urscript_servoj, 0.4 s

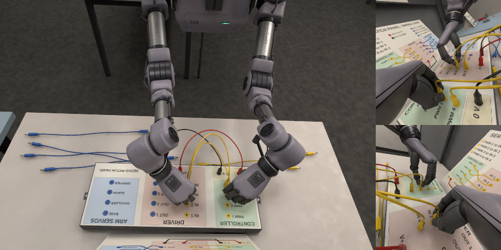R joints 61 -7 45 30 -85 -31, 695 -78 78, -21 18 -96, 70 71 -1, 3, tips 14 36 124, 21 55 126, 5 52 125, -11 48 122, -29 50 109. L joints 51 -8 61 34 -81 -31, 692 55 77, -5 -31 -95, -70 69 -19, 4, tips 14 -36 123, 21 -56 125, 5 -54 125, -11 -49 121, -29 -51 110. Torso joints 354. Base. Camera 1023 -105 839, -61 3 -79, -1 100 4
servoj([1.0646, -0.1299, 0.7894, 0.5163, -1.4912, -0.5392]) # right
rq_move(247) # right
set_thumb([0.014, 0.036, 0.124]) # right
set_index([0.021, 0.055, 0.126]) # right
set_middle([0.005, 0.052, 0.125]) # right
set_ring([-0.011, 0.048, 0.122]) # right
set_little([-0.029, 0.050, 0.109]) # right
servoj([0.8889, -0.1403, 1.0702, 0.6008, -1.4191, -0.5463]) # left
rq_move(244) # left
set_thumb([0.014, -0.036, 0.123]) # left
set_index([0.021, -0.056, 0.125]) # left
set_middle([0.005, -0.054, 0.125]) # left
set_ring([-0.011, -0.049, 0.121]) # left
set_little([-0.029, -0.051, 0.110]) # left
set_torso([0.354])
set_base([0.000, 0.000, 0.0000])

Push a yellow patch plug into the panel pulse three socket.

servoj([1.0316, -0.1276, 0.8184, 0.5161, -1.4976, -0.5401]) # right
rq_move(255) # right
set_thumb([0.020, 0.063, 0.112]) # right
set_index([0.019, 0.031, 0.114]) # right
set_middle([0.005, 0.048, 0.122]) # right
servoj([0.8572, -0.1413, 1.0920, 0.5988, -1.4166, -0.5520]) # left
rq_move(255) # left
set_thumb([0.019, -0.064, 0.112]) # left
set_index([0.019, -0.037, 0.117]) # left
set_middle([0.005, -0.044, 0.121]) # left
set_base([0.000, 0.000, -0.0001])
